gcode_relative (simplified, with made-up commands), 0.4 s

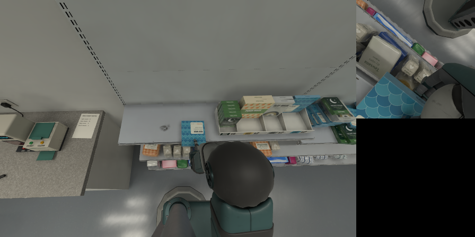R 37 483 121, 1 93 -37, -9 -37 -92, 23, tips 15 30 124, 21 66 126, 4 69 125. Base. Head 90 62. Camera -60 238 890, 0 47 -88, 100 0 0

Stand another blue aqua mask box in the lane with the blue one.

G91 G1 X0.0 Y0.0 Z0.0 A0.0 B0.0 C0.0 S15.7
M100 (thumb) 0.6 6.1 -1.4
M100 (index) 0.1 -3.7 -1.2
M100 (middle) 0.0 -1.5 -0.5
